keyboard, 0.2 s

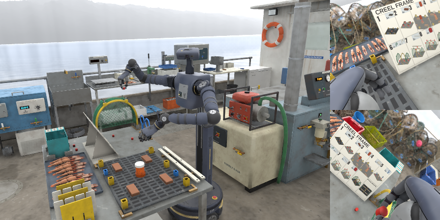R -359 403 1999, 0 100 0, -81 0 -59, 5, tips 15 33 124, 15 61 125, 7 45 64, -10 41 58, -22 41 52. L -160 684 1554, -23 91 33, 93 10 36, 32, tips 15 -24 124, 23 -70 125, 6 -70 125, -10 -40 66, -22 -39 60. Base. Camera 829, -1 29 96, 100 3 0

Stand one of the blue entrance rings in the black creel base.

R> x5 L> d3 r1 w46 i4 q1 j1
